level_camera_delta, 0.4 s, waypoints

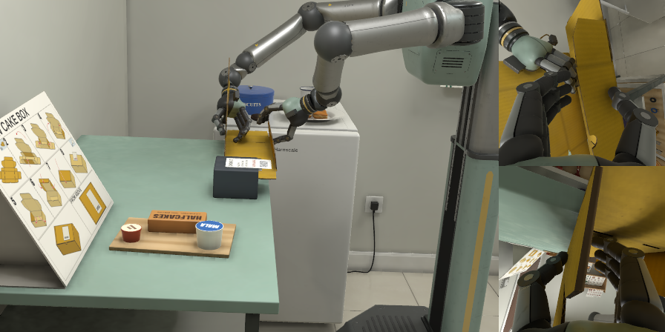R -35 520 2019, 7 60 -79, 93 25 26, 40, tips 0 -31 145, 23 22 146, 0 28 147, -23 28 147. L 79 494 2014, -73 55 39, 49 83 -25, 58, tips 0 52 144, 23 -26 147, 0 -24 146, -23 -24 146. Base. Camera 559, 1 30 95, 100 -4 0

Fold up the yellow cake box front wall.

R503522499500500500499t500501500i500528505m500500500r500500500 L497488475500501504481t500489500i500504499m500502500r500502500 B500500500
